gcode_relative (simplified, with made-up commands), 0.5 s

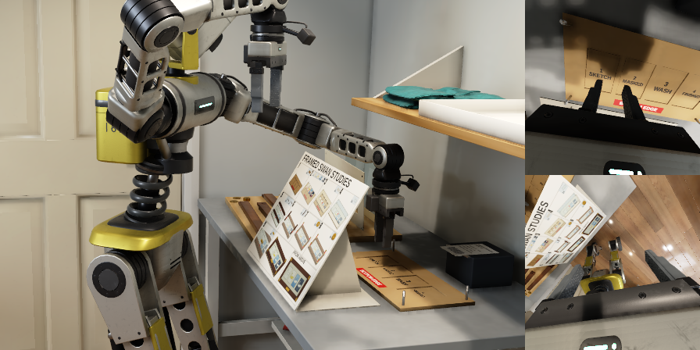R 303 -157 435, 0 0 -100, 0 -100 0, 110. L 495 231 71, 0 0 -100, 55 -83 0, 36. Base. Camera 743 -1606 600, -29 94 -20, 95 30 3

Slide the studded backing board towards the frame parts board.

T2 G91 G1 X6.2 Y-6.3 Z-0.7 A-0.2 B-0.1 C0.5 S35.9
